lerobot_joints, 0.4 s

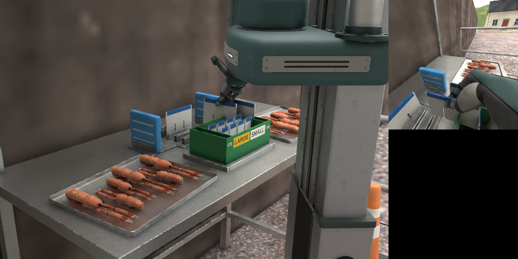R joints 88 65 116 -49 59, 113 -527 144, 53 -38 -76, -66 -74 -9, 0, tips 15 39 125, 17 54 126, 7 44 68. Torso joints 916. Base. Camera 247 893 522, -3 -95 -32, -100 3 0
{"j1.pos": 88.3, "j2.pos": 65.2, "j3.pos": 115.5, "j4.pos": -49.3, "j5.pos": 59.0, "grip.pos": 0, "thumb_x.pos": 15.3, "thumb_y.pos": 39.4, "thumb_z.pos": 124.9, "index_x.pos": 16.5, "index_y.pos": 54.0, "index_z.pos": 125.7, "middle_x.pos": 6.7, "middle_y.pos": 44.0, "middle_z.pos": 68.2, "t1.pos": 916.4, "forward.pos": 0.0, "left.pos": 0.0, "turn_left.pos": 0.0}

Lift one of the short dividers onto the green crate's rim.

{"j1.pos": 88.2, "j2.pos": 65.2, "j3.pos": 115.5, "j4.pos": -49.3, "j5.pos": 59.0, "grip.pos": 9, "thumb_x.pos": 15.2, "thumb_y.pos": 29.4, "thumb_z.pos": 125.0, "index_x.pos": 15.6, "index_y.pos": 63.2, "index_z.pos": 125.4, "middle_x.pos": 6.7, "middle_y.pos": 44.0, "middle_z.pos": 70.2, "t1.pos": 916.3, "forward.pos": 0.0, "left.pos": 0.0, "turn_left.pos": 0.0}
